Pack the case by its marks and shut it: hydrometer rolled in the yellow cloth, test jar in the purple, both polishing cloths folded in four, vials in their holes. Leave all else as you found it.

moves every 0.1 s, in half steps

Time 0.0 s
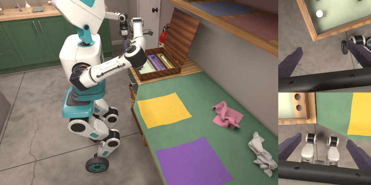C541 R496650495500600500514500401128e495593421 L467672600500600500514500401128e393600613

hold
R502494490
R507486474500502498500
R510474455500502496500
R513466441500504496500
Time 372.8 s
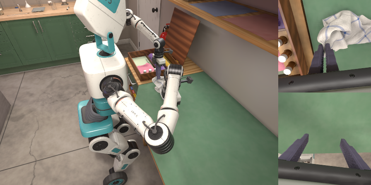C541 R537668400500600500515500401090e516619330 L533687507502600493531493405007e479592557

hold
hold
hold
hold
R505504518500506500495
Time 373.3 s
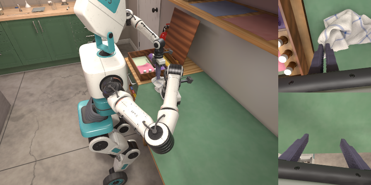C541 R537668400500600500515500401090e516619330 L533688507502600494531493405007e479593557

R510510538500514500487 L500498502498500500500
R513514555500520500500 L502500502496500498500
R515516567500524500477 L500500500496500498500
R517518575500528500500e557478561 L500500500496500498500
R518520581500530500491e555476566 L500500500496500498500
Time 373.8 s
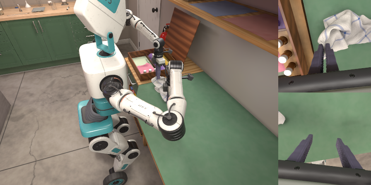C541 R540672416500600499495499400067e529615343 L533688507503600491531490405007e477593559

R520520585502530500500 L498500502494500498500
R520522585502530500490
R520522583502530500500 L500500500496500498500
R520520583502530498490 L500498498494500498500
R520520583502530498500 L500498500
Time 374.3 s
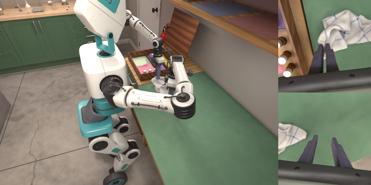C541 R546678439500600500466500406038e542613364 L533688507505599486531485406007e475595561

R518522581500530500494 L500498502496498498500
R517530575502528500500 L500500500494498498500
R515538567502524498500e515506561 L500500502494500498500
R510548550502518498500
R508550534502514500500 L500498500496500500500
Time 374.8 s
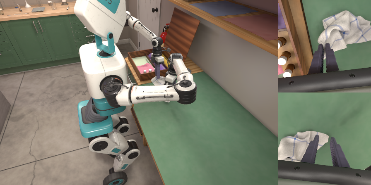C541 R550686457500600499446499416032e547615383 L533687508506598482531481407007e473596564

R503544520502510500500
R501530514500506498500 L500500500498500500500
R500516506
hold
R502500500502500500500
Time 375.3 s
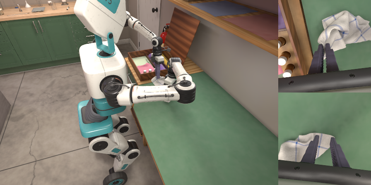C541 R550694461500600499440500420032e548618387 L533687508506598481531480407007e473597564

hold
R500500500
R498504500
R498510500
R498516500
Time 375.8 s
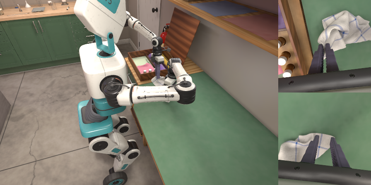C541 R550695461500600500440500420032e548619387 L533687508506598481531480407007e473597564

R498522500
R498524500
R498522500
R498516500
R498510500
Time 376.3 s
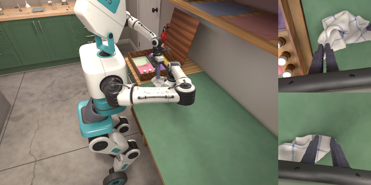C541 R550700461500600500440500420032e548621387 L533687508506598481531480407007e473597564

R500506500
hold
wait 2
R500500500
R500504500
R500506500
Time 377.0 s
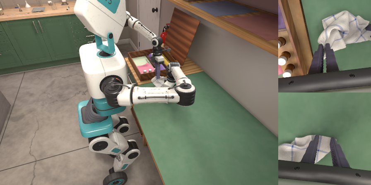C541 R550702461500600500440500420032e548622387 L533687508506598481531480407007e473597564

R500506500
R500504500
R500504500
R500504500500500502495
hold
R500504500500500500500
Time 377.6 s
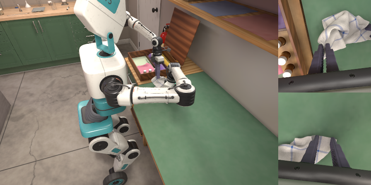C541 R550702461499600500440500420032e549622387 L533687508506598481531480407007e473597564

hold
hold
hold
R500504500500500500495
R502504502
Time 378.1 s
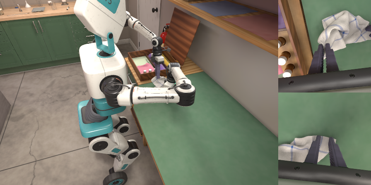C541 R550702461500600500440500420023e549622387 L533687508506598481531480407007e473597564

R502504502500500500495
R502504504
R502506504500500500495
hold
R502506504500500500496
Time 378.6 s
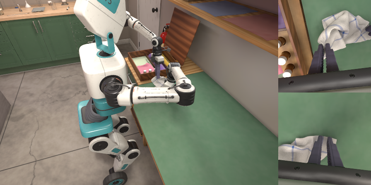C541 R550702462500600500440500420014e549622388 L533687508506598481531480407007e473597564

R504506504
R504506504500500500497
hold
R502506504502500500495
hold
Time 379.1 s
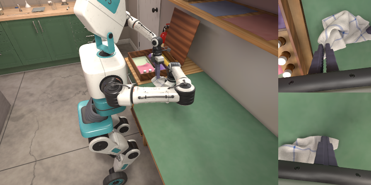C541 R551703463500600500440500420000e549623389 L533687508506598481531480407007e473597564

R502506504
R504506504500500500500
hold
R504506504
hold
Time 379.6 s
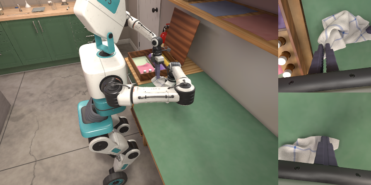C541 R551703463500600500440500420000e549623389 L533687508506598481531480407007e473597564

hold
hold
R502508502
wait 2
R502498502500502500500
R502494502500504500510
R500486502502506500507
R500476500502506498500
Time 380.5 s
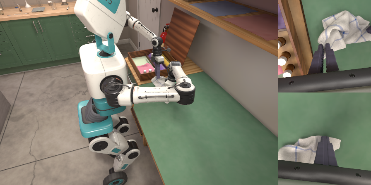C541 R551701463500600500438500421000e549622389 L533687508506598481531480407007e473597564

R500478500500504498500
R500488500500504500500
R500494502
hold
R500500500
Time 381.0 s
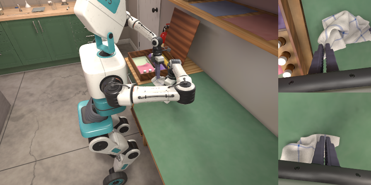C541 R551698463500600501436501423004e548620389 L533687508506598481531480407007e473597564

hold
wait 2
R496500498500506500507
R490498494500514500518
R486496493500522500500
R484496491498526500532
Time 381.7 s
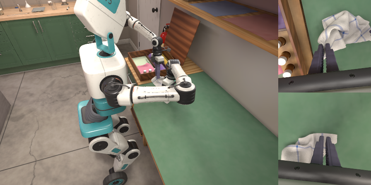C541 R549697462500600501429501430007e548620388 L533687508506598481531480407007e473597564

R482496491498530500500
R480498491500530500513
R484504491500526500500
R486510493500522502500
R488516495500516502500
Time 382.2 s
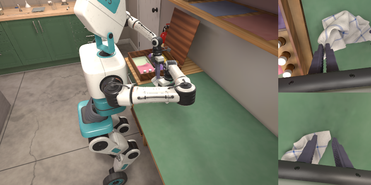C541 R544698460500600500413500451042e548620386 L533687508506598481531480407007e473597564

R494518496500510500500
R498516498500506500500
R498512500500504500500
R498508500
hold
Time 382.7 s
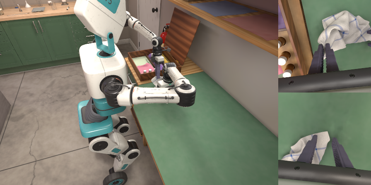C541 R543701460500600500410500455042e548621386 L533687508506598481531480407007e473597564

R500500500
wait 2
R500502500
R500504500
R500506500
R500506500500500500495
hold
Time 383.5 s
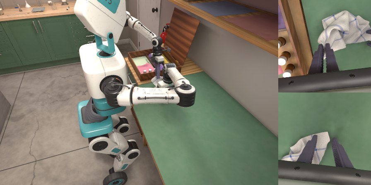C541 R543702460500600500411500455042e548622386 L533687508506598481531480407007e473597564

hold
R500502500
R500504500500500500494
hold
R500504500500500502495
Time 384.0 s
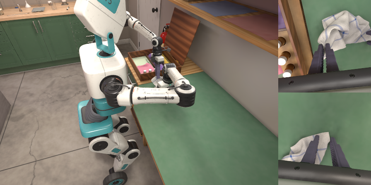C541 R544703460501600500411501455031e548622386 L533687508506598481531480407007e473597564

R502504500
R502504500498500500494
hold
R500506500500500502495
R502506500500500502500
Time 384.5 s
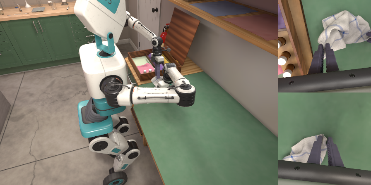C541 R544703460500600500411500455016e548622386 L533687508506598481531480407007e473597564

R502504500500500502495
hold
R500504500498500500497
R502506500
R502504500500500500495
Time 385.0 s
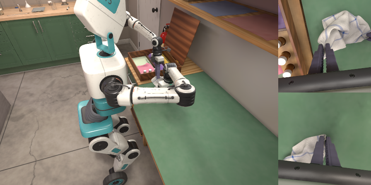C541 R545703460500600500410500455006e548622387 L533687508506598481531480407007e473597564

R502504502
R502504502
hold
R504506502
R504504502
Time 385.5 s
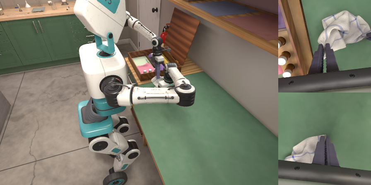C541 R545703460500600500410500455003e548622387 L533687508506598481531480407007e473597564

R504504502500500500500
hold
hold
hold
R502496500
R504490500
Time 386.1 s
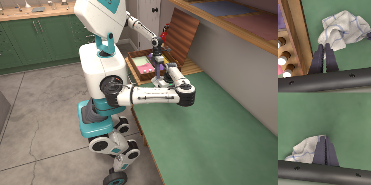C541 R545702460500600500410500455003e548622387 L533687508506598481531480407007e473597564

R504482500
R502476498
R500480498
R500486500
hold
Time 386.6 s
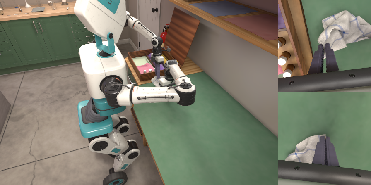C541 R546697460500600500410500455003e548620386 L533687508506598481531480407007e473597564

hold
hold
R506482494 L504486498
R511462485 L508472496502500500500
R517446479 L512458493506500500500
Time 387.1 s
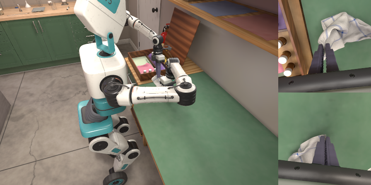C541 R547692458500600500410500455003e548618384 L534683507506598482531481407007e473596564

R519436477 L514448491506500502500
R525426475 L516440491506500502500
R529420473 L518436491506500502500e509468472
R531418471 L520436493506500502500e509468470
R533420470 L520438493506500502500e509474472
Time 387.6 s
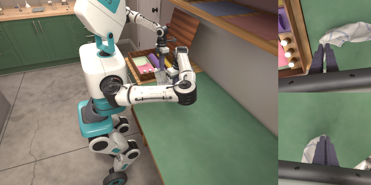C541 R555670451500600500410500455003e545610377 L539666505505599488532487406007e475588557

R535422470 L518440495504500502500e509480474
R535424472 L520438497504500502500e507480474
R531434475 L518444497e509482476
R527444479 L516454497502500500500
R521458483 L512466499502500500500
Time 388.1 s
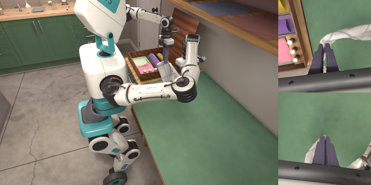C541 R563652444500600500410500455003e542603374 L544651504504599490532490406007e477583550

R516470489 L508476500
R508484496 L504488500502500500500
hold
hold
hold
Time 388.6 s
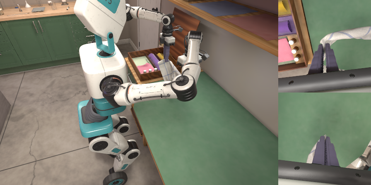C541 R565649443500600500410500455003e542602374 L544649504504600492532491406007e478582549

hold
hold
hold
hold
hold
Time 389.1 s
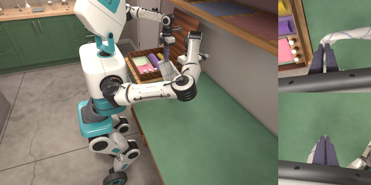C541 R565649443500600500410500455003e542602374 L544649504504600492532491406007e478582549

hold
hold
R472504499500510500500 L492504502500510502500
R444508501502520500500 L486508505500520502500
R434508501502522500500e491494480 L482510505500522500500
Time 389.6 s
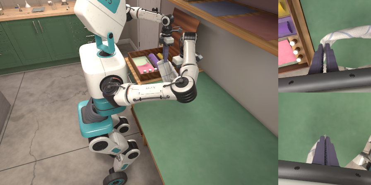C541 R557650443501600501407501464003e541602372 L542650505502600491523491403007e477583550

R434508501500522502500e491490486 L482508505500522500500
R434508501500522502500e492490490 L482508507500522500500
R434508501500522502500e494490492 L484510507500522500500
R434508501500522502500 L482510505500522500500
R436510501500522502500 L484510507500522500500
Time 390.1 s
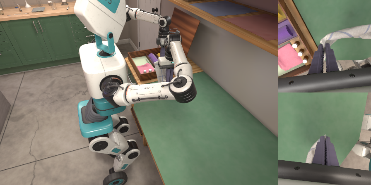C541 R539653443500600500401501484003e539599369 L538653506500600491502491400007e475585554

R442514501500522502500 L488514507500522502500
R454518502500520502500 L492518504500520502500
R470526499500516502500 L500528500500514500500e504508502
R486536499500510500500 L510536500500508500500
R500544498500506500500 L518542497500506500500
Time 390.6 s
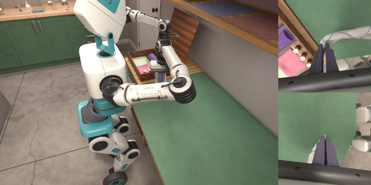C541 R530659443500600500400500498003e539599369 L537659507499600491488491401007e476588556

R508548500500506502500 L524548497500506500500
R512548497500506500500 L524548497500506500500
R516546497502506500500e502516492 L526546497500506500500
R524542497504504500500 L530542495
R530540495506500498500 L534540492e527518481
